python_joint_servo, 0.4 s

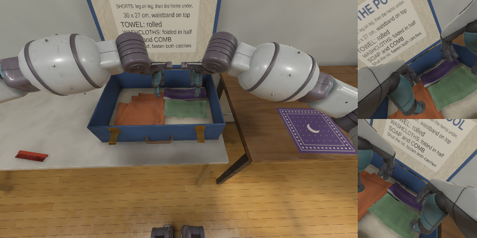R joints 90 44 -69 121 45 -85 67, 678 -77 204, -1 4 -100, 100 8 -1, 56, tips 21 20 153, 30 96 155, 5 97 155. L joints 102 48 -83 122 48 -79 74, 676 93 206, 0 -4 -100, -100 5 0, 57, tips 21 -19 153, 30 -97 155, 5 -96 154. Torso joints 473. Base. Head 0 54. Camera 193 -1 624, 58 0 -81, 0 -100 0
right.servo_j([1.577, 0.768, -1.210, 2.115, 0.781, -1.491, 1.165])
right.gripper.move(0.056)
right.move_thumb(0.021, 0.020, 0.153)
right.move_index(0.030, 0.096, 0.155)
right.move_middle(0.005, 0.097, 0.155)
left.servo_j([1.774, 0.834, -1.442, 2.131, 0.832, -1.383, 1.296])
left.gripper.move(0.057)
left.move_thumb(0.021, -0.019, 0.153)
left.move_index(0.030, -0.097, 0.155)
left.move_middle(0.005, -0.096, 0.154)
torso.move(0.473)
base.move(0.000, 0.000, 0.000)
head.move(0.000, 0.948)

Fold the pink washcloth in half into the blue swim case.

right.servo_j([1.578, 0.766, -1.210, 2.114, 0.780, -1.493, 1.166])
right.gripper.move(0.057)
right.move_thumb(0.021, 0.019, 0.153)
right.move_index(0.030, 0.097, 0.155)
left.servo_j([1.774, 0.836, -1.442, 2.131, 0.833, -1.382, 1.295])
left.move_middle(0.006, -0.097, 0.154)
base.move(-0.002, 0.028, 0.000)
